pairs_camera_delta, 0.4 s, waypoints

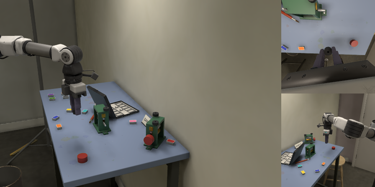R -256 68 1135, 0 94 35, 62 27 -74, 24. Base. Camera 603, 0 -94 -35

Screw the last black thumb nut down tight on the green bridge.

position x=+37 y=-38 z=+88 rotation rx=+0.2 ry=-23.9 rz=-8.6 grip=-23 | base forward=+0 left=+0 turn_left=+0.0
